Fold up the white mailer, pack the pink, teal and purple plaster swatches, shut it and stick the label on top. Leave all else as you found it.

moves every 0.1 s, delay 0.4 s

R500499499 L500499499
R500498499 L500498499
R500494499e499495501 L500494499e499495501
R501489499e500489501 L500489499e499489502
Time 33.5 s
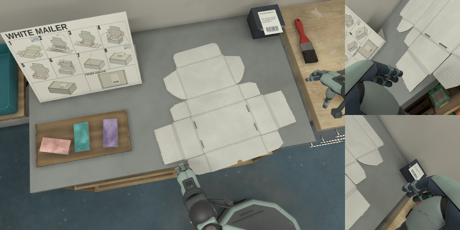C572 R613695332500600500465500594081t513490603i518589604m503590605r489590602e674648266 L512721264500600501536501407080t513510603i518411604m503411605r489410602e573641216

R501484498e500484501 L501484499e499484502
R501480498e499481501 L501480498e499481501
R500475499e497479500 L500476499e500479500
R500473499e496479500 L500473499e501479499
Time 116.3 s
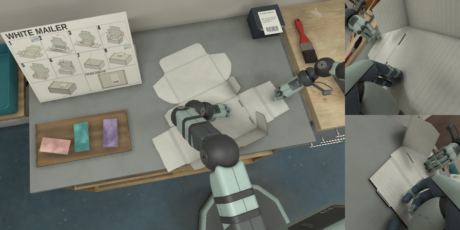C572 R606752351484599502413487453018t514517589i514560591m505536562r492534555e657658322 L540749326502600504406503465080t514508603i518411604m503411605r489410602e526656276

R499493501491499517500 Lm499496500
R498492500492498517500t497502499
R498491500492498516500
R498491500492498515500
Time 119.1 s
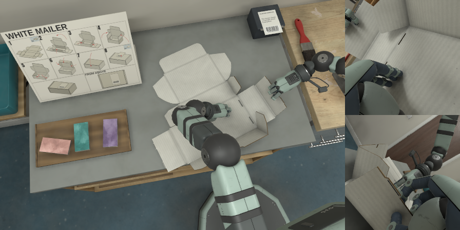C572 R589729343465593491419465453000t515527591i519541589m505538557r492535550e660651320 L540749327501600503406502465080t514510602i518411604m503407605r489410602e526656276

R471497486507501486500t502514493i502490493
R479500490504501492500t501505498i501496498r500499500 Lm501508502
R488499495t500499500i499500500m500500501r500499501 Lm501509502
R497490499i500501500 Lt495494500
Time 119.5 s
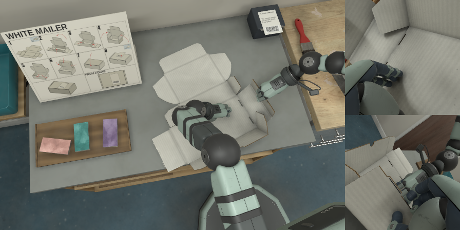C572 R576721336489599504412492452000t514529591i516542590m505537556r492535550e645631316 L540749327501600504406503465080t513511602i518411604m503408605r489410602e526656276

R502479502499499501500i500500499 Lm501510502
R504473503
R503475502500500501500t501498500i500502500 Lm501511502
R502485502500500501500t500495500i498509501m500499502r500500502 Lt494494501m501512502
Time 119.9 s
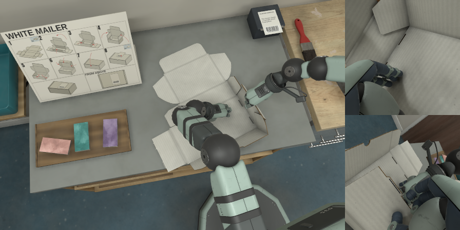C572 R568720332503599511412508454000t514528591i517542591m505538555r492535550e633625312 L540749327501600503406502465080t513510602i518411604m503408605r489410602e527656276

Rt500492500i498513501m500499504r500499503
Rt499490499i498514501m500500504r500499504 Lm501513502
Rt499493500i499510501m500499503
Rt499497500m500500502r500500502 Lm501513503
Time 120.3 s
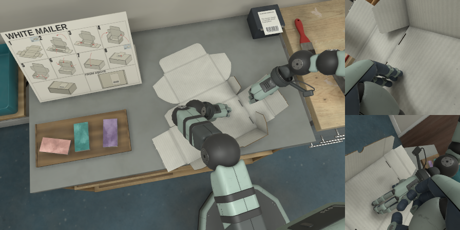C572 R570710333501599511412506453000t514527591i517543590m505538556r492535550e637620310 L540749327501600503406502465080t513510602i518411604m503407605r489410602e527656276

Rt500501500m500500502 Lt494493501
R498501500r500500501 Lm501514503
R497502501
Lm501515502
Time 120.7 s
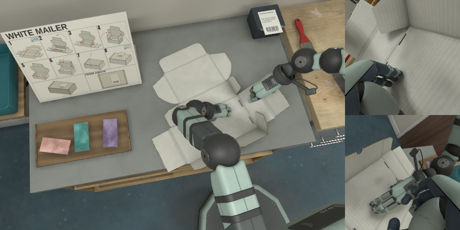C572 R570708333500599511412505453017t514518590i514558591m505537560r492534554e638620309 L540749327502600503406503465080t513511602i518411604m503408604r489410602e527656276

hold
R499501501
Lt493493500m501515502
Lm501516502
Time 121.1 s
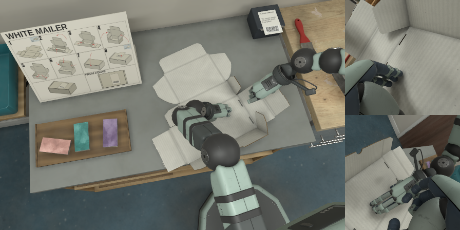C572 R570709333500599511412505453017t514518590i514560592m505537562r492534555e638620309 L540749327502600504406503465080t513511602i518411604m503408605r489410602e527656276

hold
Lt493493501
Lm502516502
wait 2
Lm502512503
Lm501510503
Lm501508503
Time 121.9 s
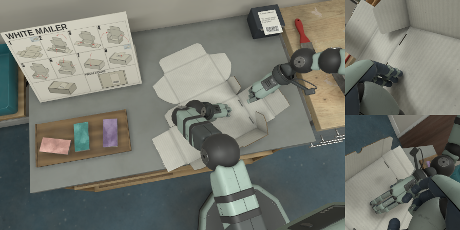C572 R570709333500599511412505453017t514518590i514560592m505537562r492534555e638620310 L540749327502600504406503465080t513511602i518411604m503412605r489410602e526656276

Lm501507502
Lm501506502
Lm501505502
Lm501504502
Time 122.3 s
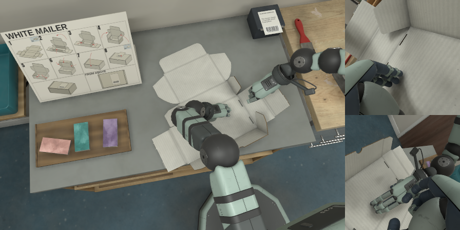C572 R570709333501599511412505453017t514518590i514560592m505537562r492534555e638620310 L540749327503600504407504465080t513510602i518411604m504415606r489410602e526656276

Lm501503502
Lm501502501
Lt495495500m501502501
Lm501501501
Lm501500501
Lm501500501
Lt496496500m501499501
hold
Lm501499502
Lt496497501m500498502
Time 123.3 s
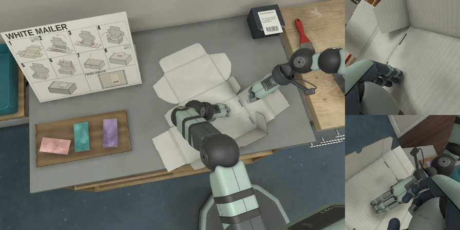C572 R569709333501599511412506453017t514518590i514560592m505537562r492534555e638620310 L540749326502600504406503465080t512508602i518411604m504413605r489410602e526656276

Lm500498501
Lt497497501m500497501
Lm500496500
hold
Lm500495500
Lm500494500
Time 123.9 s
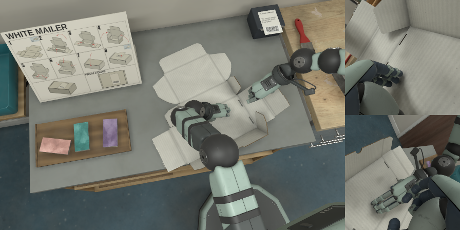C572 R569709333501599511412506453017t514518590i514560592m505537562r492534555e638620310 L540748327502600504406504465080t512508603i518411604m504414606r489410602e526656276

Lm500494500
Lt498497500m500493500
hold
Lm499493499
Lm499493499
Lm499493499
Lt499498501
hold
Lt499497501m500498500
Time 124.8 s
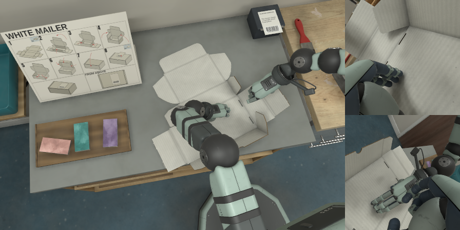C572 R569709333501599511412506453017t514518590i514560592m505537562r492534555e638620310 L539749326501600504406503465080t512507603i518411604m504410605r489410602e526656276

hold
Lm500500501
Lt499496501m500501501
Lm500502502
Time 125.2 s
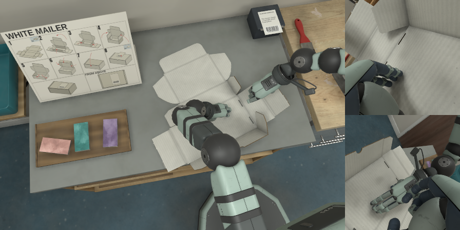C572 R570709333501599511412505453017t514518590i514560592m505537562r492534555e638620310 L540749327501600503406502465080t512509603i518411604m503407605r489410602e527656276

Lm500503502
Lt500496501m500504502
Lm500505501
Lm500506501
Lm500506501
Lm500507502
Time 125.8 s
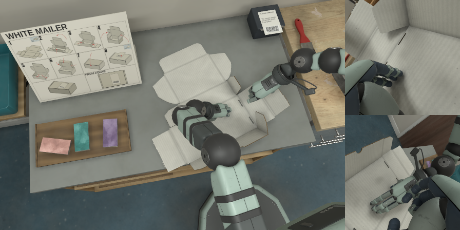C572 R570709333500599511412505453017t514518590i514560592m505537562r492534555e638620310 L540749327501600504406502465080t512509603i518411604m503406605r489410602e527656276

hold
Lm500508502
Lm500509502
hold
Lm500510502
Lm500511502
hold
Lt500495501m500512502
hold
Lm500513502
hold
Lm501514502
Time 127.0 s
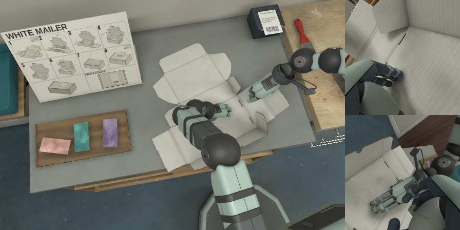C572 R570709333500599511412505453017t514518590i514560592m505537562r492534555e638620310 L540749327501600504406502466080t513511602i518411604m503408604r489410602e527656276

hold
hold
Lm501515503
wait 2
L489499493498492499500m500516502
L483483490496485499500
L483465490498488499500t501500501m500511501
R500499497500500500500t500498500i500502500 L488453487500493499500t500503500m500493499
R498504499497501501500t499495500i499505500 L493459475503494496500t500504500m500488499
R493510504494503502500t500498500i500502500 L497472463505493492500
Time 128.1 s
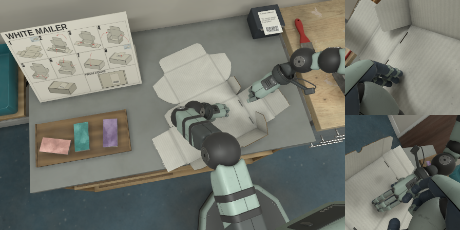C572 R569709334501599510412505453017t514518590i514560592m505537562r492534555e638620309 L538748325502600502409502458079t512507603i518411604m504419607r489410602e526654276

R490514508493503502500t499496500i499503500 L499488457507491490500t500502500m500494499
R490514508493503501500t499495501i499506500 L500499454509490488500
R494508504t499491503i499509503 L501503451510490487500e462504486
L502504449510490487500e449512480
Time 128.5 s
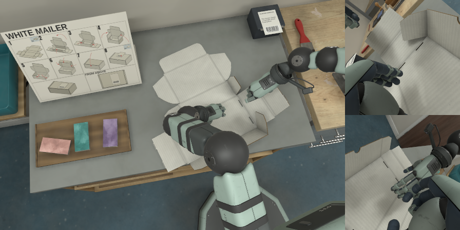C572 R568711334500600507411503454021t513516590i514563592m505537562r492534555e638621310 L533731317506600504416508447080t512509604i518411604m503414606r489410602e527636271

R500499497 L503504448509490488500e439518470
L501504449508491489500e434526458
L494505453506494492500e442524453
L488506460503497496500e461518460
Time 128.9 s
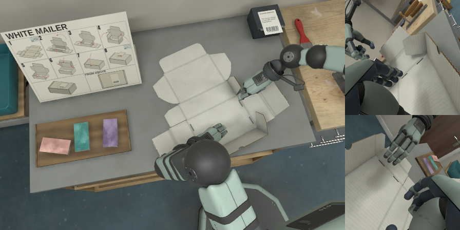C572 R565715337499600499410499457032t513509592i513570593m505537562r492534555e635629315 L534730298522595521428530438080t512511603i518411604m503411605r489410602e516631265

L491504477e484510481
L498502493500501500500
hold
hold
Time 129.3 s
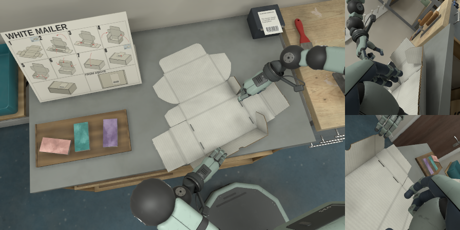C572 R565715336499600499410499457035t512506593i513572595m505537562r492534555e635629315 L533731277532588534441547434080t512510603i518411604m503411605r489410602e490640247

L501499499
hold
R501499498
R502498498
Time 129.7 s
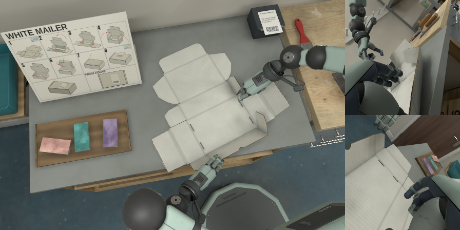C572 R565715337499600499410499457035t512506593i513572595m505537562r492534555e635629315 L532732273532588534441547434080t512510603i518411604m503411605r489410602e486643242

R503498498
hold
hold
hold
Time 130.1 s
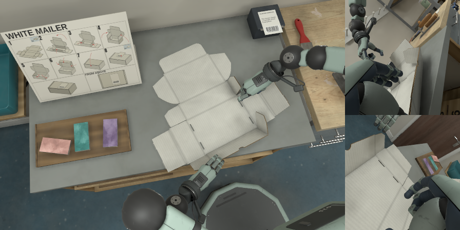C572 R565715336499600499410499457035t512506593i513572595m505537562r492534555e635629315 L532732273532588534441547434080t512510603i518411604m503411605r489410602e486642242

hold
Li498500500m500510501r500506501
Li497500500m500537489r500528499
Li496500500m501550469r501552479
Li497500500m502539462r502548457
Lm501517471r500528459
Li499500500m501504487r500505475
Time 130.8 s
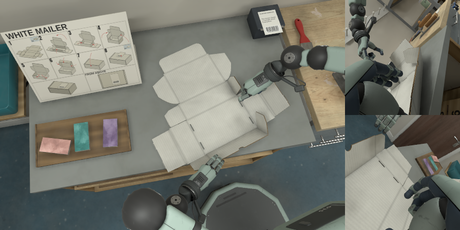C572 R565715336499600499410499457035t512506593i513572595m505537562r492534555e636629314 L532732273532588534441547434080t512510603i517411604m503413606r489411602e486642242

Lm500502494r501499491
Lm500500495r501500495
Rt500499501i500501500
Rt500493505i500510502m499503509r500500504
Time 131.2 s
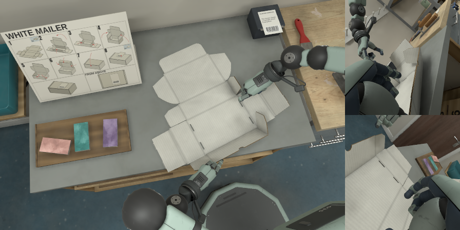C572 R565715336499600499410499457035t512506593i513572595m505537562r492534555e636629314 L532732273532588534441547434061t512510603i513411604m505463570r491467566e486642242

Rt501482507i502521501m498520528r499506522
Rt501472501i504531496m498552533r497536541
Rt500470491i505527493m499564520r496567531
Ri503517494m500556501r496566513
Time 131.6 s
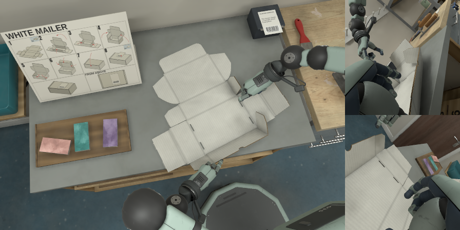C572 R565715336499600499410499457036t512506594i513572595m505537562r492534555e636629314 L532732273532588534441547434060t512510603i513411604m505463563r492466556e486642242

Rr501542495
Rt500497496r502515494
Rr502510494
R499501498t500502502i500497502m500498502r501503499 L501500499500499500500t500498501i500502501
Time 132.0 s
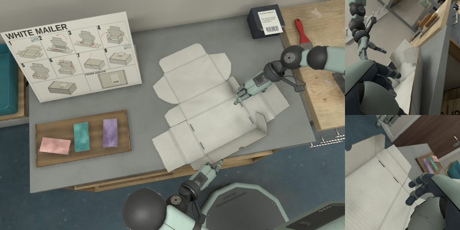C572 R565715336499600499410499457081t513479598i516603593m503580598r488563596e636629314 L532732273532588534441547434060t512510603i513411604m505463562r492467555e486642242

R494503497t500504503i500498502m500499501 L500501500501498500500
R490505496t500501501i500500501r500499501 L500501500501498499500t500496501i500503501
R488507495t500503503i500497503m500497503r500497503 L500502500501498499500i500503501
R488507495500500501500t500503503i500494504m500495504r500495504 L500502500501498500500t500486503i500514503m500500499r500499499
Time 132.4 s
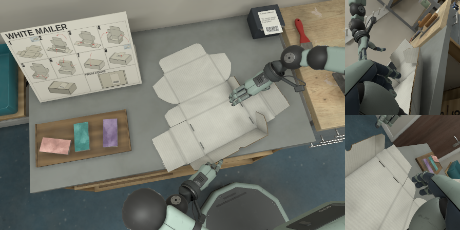C572 R565715336499600499410499457081t513469589i517610590m504610591r489606591e636629314 L532732273532588534441547434060t512510603i513411604m505463562r492467555e486642242

R489506496i501493505m500495504r500494504 L501501500501498500500t500499500i500503500m500500501r500499500
R489507495t500505504i501494504m500495504r500494504 L501501500501498500500t500499500i499502498m500500501
R485510494t500507505i500496503m500495504r500495503 L501502500501498500500t500501498r500500501e496504496
R483518493t500507504i500495503m500495503r500496503e486519505 L501502501501498499500i500502495e495505493
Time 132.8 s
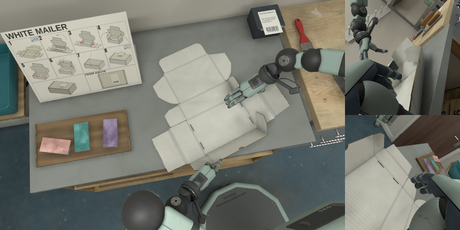C572 R561717335499600499410499457081t513472592i517608592m504608593r489607591e632630315 L532733273532588536444548433056t513507604i513414605m505463562r492467555e485644241

R486529494t500501501i500496503m500495503 L500502501501498499500t500498496
R491536496t500502501i500496503m500494503r500495503 L500501500501497500500t500496494i500504494
R497539498t500504503i500496503m500495503r500495503 L501501501t500496494
R501538499t500508505i500494504m500495503r500495503 L501501501500498500500t500496494i500504495
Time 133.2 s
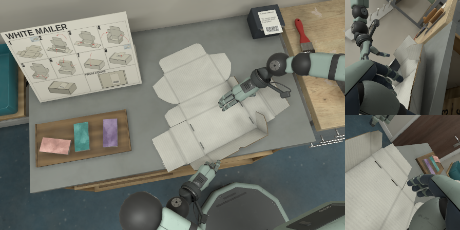C572 R555721333498600499410498457081t513477596i518600597m504602598r489600596e627634315 L531734274531587539446549432048t513503605i512420605m505463563r492466555e483646240

R502534499t500508504i500494504m500496503r500495503 L501502500501498499500t500494498i500504500m500500499
R502530498t500502500m500496502 L500504502502496499500t500488499i501512498m500500498r500500498
R501526499t500503501r500498501 L497508506503491498500t500498497i500501497m500501500r500501500e490520486
R501520499 L495512510504487498500t500499494i500500494m500500501r500501500e487529479
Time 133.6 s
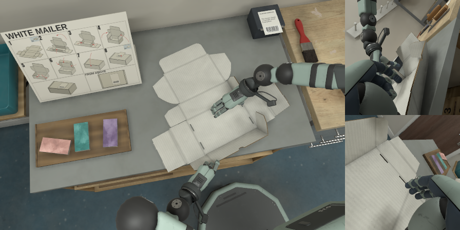C572 R550736331499600499410498457081t513482599i518596601m504595602r489595599e621645318 L531735275530586541449551431041t513498600i513425598m505463563r492466556e482648238

R503515499i500499500m498501500e496512499 L493515512505485497500t500502495i500497497m500500501r500500501e490536481
Rt499510503i500496501m499499501e498512500 L492513512504487497500t500496500i500505499m500500499r500499499e495531486
Rt500519505i500493502m499495502 L495507508502493499500t500501499i500500499m501500500r500499500e497515492
Rt499518505m499496503 Lt500501499
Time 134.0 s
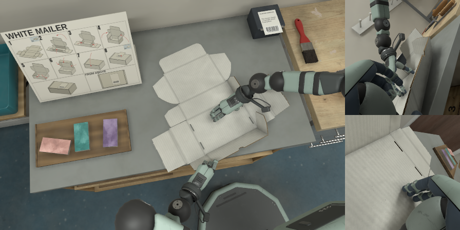C572 R549749331497600499410497457081t514486602i518588604m505590604r489590602e619655318 L530737277528584545455554428028t513489597i513433596m505463562r492466555e479654235

Rt499515504i500498500m499498502
Rt499511503i500501500m499498502
Rt499508502i500502499m499499501 Lm499500500
Rt499507502i500503499
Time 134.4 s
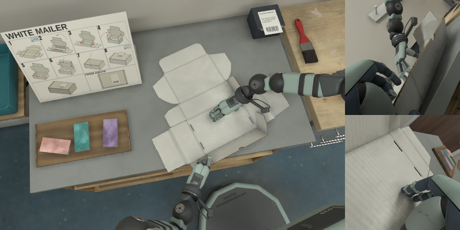C572 R549749331496600500410497457081t514485602i518585606m505589603r489590602e619657318 L527742280522581555470559425028t513489593i513433592m505463562r492466555e476666229

Rt499506502 L500500502
Ri500503499
Rt499506502i500503499m498500502
hold
Rt499505502i500503499
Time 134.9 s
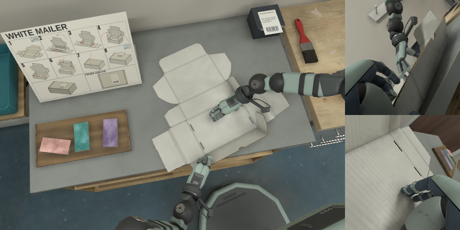C572 R549749331496600500410497457081t514486602i518585606m505589604r489590602e619656318 L527742280522581555470559425032t513491591i513430591m505463562r492466555e476666228

L499499503
L494491511500504500500
L487483521500509500500
Ri500502499 L487484528499513500500
L491488532499516500500
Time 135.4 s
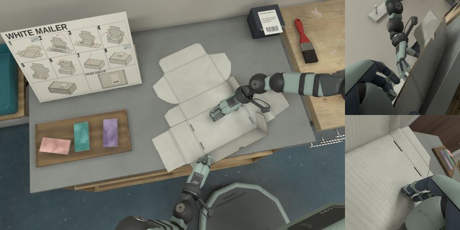C572 R549749331496600500410496457081t514486602i518586605m505589604r489590602e619657319 L527742281522581555470559425032t513491591i513430591m505463562r492466555e476666229

L496494533500517500500
L502498531500517500500t499499499
L508500526500517500500
L513499521500517500500
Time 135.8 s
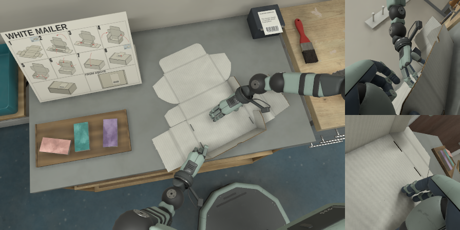C572 R549749331496600500410496457081t514486602i517586605m505589604r489590602e619657319 L523736290530581550458559431032t513492591i513430591m505463562r492466555e478656232

L518499514500517500500
L522498509500517500500
L525498504500517500500
L527498500500517500500
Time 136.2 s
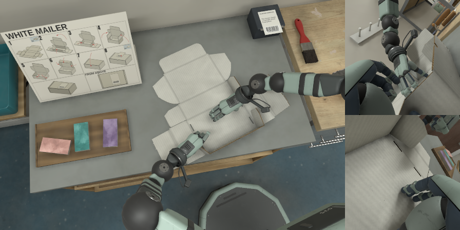C572 R549749331496600500410496456081t514485602i517586605m505589604r489590602e619657319 L525735302543581541442559444031t513491591i513430591m505463562r492466555e483654242

L527499495500517500500
L527501490500517500500
L525504486500517500500
L522506484500516500500
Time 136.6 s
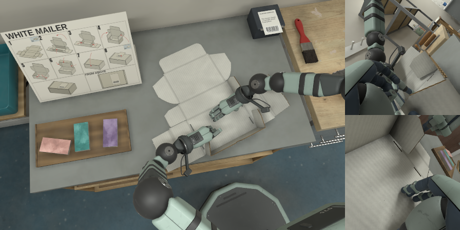C572 R549749331496600500410496456081t514485602i517586605m505589604r489590602e619657319 L535734304551581528429559461031t512491591i513430591m505463562r492466555e488656250

L513505490500510499500
L504502497
hold
L498500502500499500500
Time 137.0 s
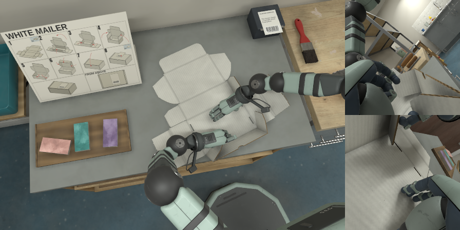C572 R549749331496600500410496456081t514485602i517586605m505589604r489590602e619657319 L547734299557581514421558481031t512491591i513430591m505463562r492466555e494657257

L486497510500493500500t501500500
L471494520500486500500
L462497518500482500500
L459501511500482501500
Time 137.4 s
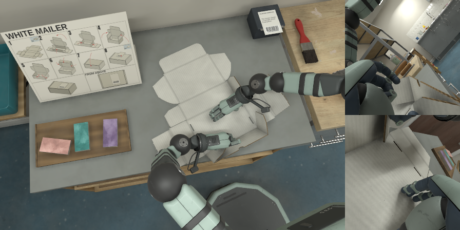C572 R549749331496600500410496456081t514486602i517586605m505589604r489590602e619656319 L549735297558581511421559486031t512491591i513430591m505463562r492466555e496658258

L460504509499485504500
L463506511499489508500
L471507517499492512500
L479508523498494515500
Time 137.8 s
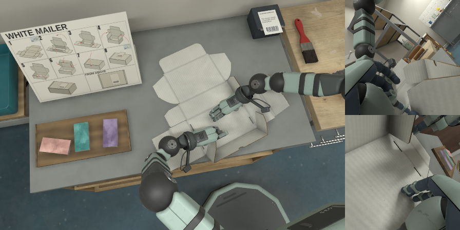C572 R549749331496600500410496456081t514486602i517586605m505589604r489590602e619656319 L536734303554581523425559469031t513491591i513430591m505463562r492466555e491658253

L481510526498494517500
L479511525498493518500
L474514521499493516500
L469517518500493513500
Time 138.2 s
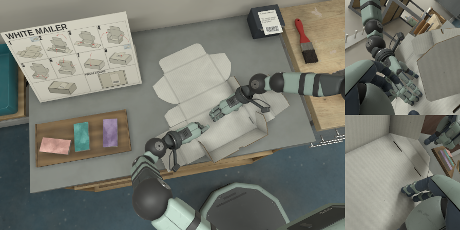C572 R549749331496600500410496457081t514485602i517586605m505589604r489590602e619657319 L521736309538588529424548457031t513491591i513430591m505463562r492466555e488656249

L466519515501493512500
L467519513501493511500
L478520508501495507500
L491519504
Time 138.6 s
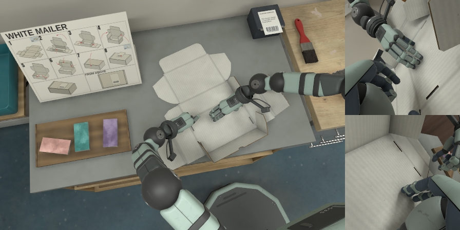C572 R549749331496600500410496456081t514486602i517586605m505589604r489590602e619656319 L509742319513595529419527448031t513491591i513430591m505463562r492466555e493652255

L497512502500499501500
L499505501
hold
L500505500t500502500
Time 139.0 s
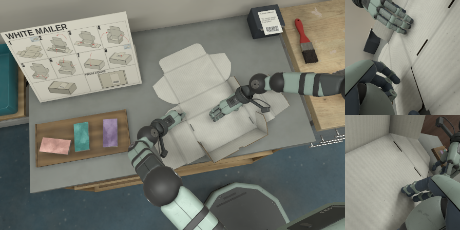C572 R549749331496600500410496456081t514486602i517586605m505589604r489590602e619656319 L497750323498595531421517441031t513491591i513430591m505463562r492466555e493658256

L501505501t499502501
L505504504
L510504506500501499500t499502501
L509501505504503494500
L505498502508504488500
